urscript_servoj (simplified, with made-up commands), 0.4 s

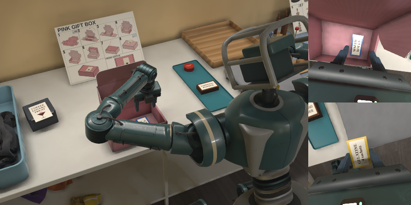R joints 98 77 -76 139 -86 97 -114, 332 -278 923, 25 -3 -97, -8 -100 1, 54. L joints 115 67 -104 122 91 -84 53, 422 270 909, 26 -1 -97, -4 -100 0, 62. Torso joints 262. Base. Camera -624 611 1823, 73 -27 -63, -38 -93 -4
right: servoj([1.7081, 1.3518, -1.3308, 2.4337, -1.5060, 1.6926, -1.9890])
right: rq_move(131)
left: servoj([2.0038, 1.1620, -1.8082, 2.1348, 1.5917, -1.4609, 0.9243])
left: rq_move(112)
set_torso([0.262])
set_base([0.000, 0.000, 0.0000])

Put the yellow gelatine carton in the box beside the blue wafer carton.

right: servoj([1.7059, 1.3532, -1.3325, 2.4349, -1.5093, 1.6899, -1.9896])
right: rq_move(153)
left: servoj([2.1511, 1.0367, -1.6775, 2.0104, 1.8373, -1.5995, 0.7001])
set_torso([0.263])
